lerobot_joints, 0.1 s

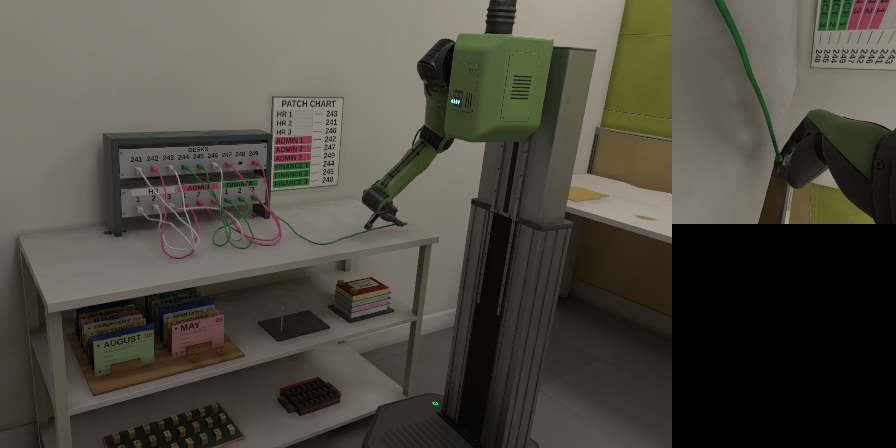R joints -44 36 97 -110 87, -54 -464 791, -83 4 -56, -8 -100 5, 2, tips 15 33 124, 16 58 125, 6 44 67, -10 41 59. Torso joints 777. Base. Camera 1039 1069 1352, -46 -83 -30, -88 47 7
{"j1.pos": -44.0, "j2.pos": 35.8, "j3.pos": 97.0, "j4.pos": -110.0, "j5.pos": 87.0, "grip.pos": 2, "thumb_x.pos": 14.7, "thumb_y.pos": 33.5, "thumb_z.pos": 123.8, "index_x.pos": 16.1, "index_y.pos": 57.6, "index_z.pos": 125.5, "middle_x.pos": 6.5, "middle_y.pos": 43.7, "middle_z.pos": 67.1, "ring_x.pos": -9.8, "ring_y.pos": 40.9, "ring_z.pos": 58.6, "t1.pos": 777.0, "forward.pos": 0.0, "left.pos": 0.0, "turn_left.pos": 0.0}

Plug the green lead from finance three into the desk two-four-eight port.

{"j1.pos": -44.5, "j2.pos": 36.4, "j3.pos": 98.4, "j4.pos": -111.3, "j5.pos": 87.1, "grip.pos": 0, "thumb_x.pos": 19.8, "thumb_y.pos": 67.8, "thumb_z.pos": 107.3, "index_x.pos": 22.7, "index_y.pos": 24.4, "index_z.pos": 106.6, "middle_x.pos": 6.5, "middle_y.pos": 43.6, "middle_z.pos": 65.0, "ring_x.pos": -9.9, "ring_y.pos": 41.9, "ring_z.pos": 56.5, "t1.pos": 777.0, "forward.pos": 0.0, "left.pos": 0.0, "turn_left.pos": 0.0}
